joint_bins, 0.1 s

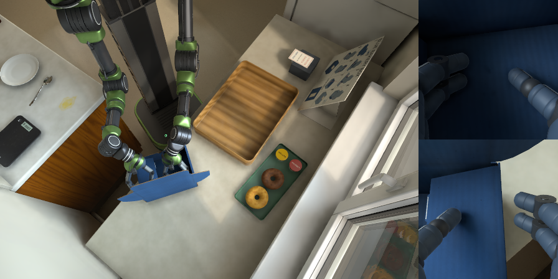R joints 28 1 105 44 -79 61, 583 -386 892, 64 -24 -73, -25 -96 10, 53, tips 0 -37 146, 12 34 147, -12 34 147. L joints -38 32 52 38 -49 68, 632 -238 823, 62 -21 -76, -45 -89 -12, 40, tips 0 29 145, 12 -28 147, -12 -29 147. Torso joints 630. Base. Camera 999 -258 2120, -32 18 -93, 56 83 -3

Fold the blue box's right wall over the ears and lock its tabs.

126 130 125 124 128 132 109 128 129 128 128 128 128 128 128 128 128 128 128 128 128 128 105 128 128 128 128 128 128 128 128 128 128 128 128 128
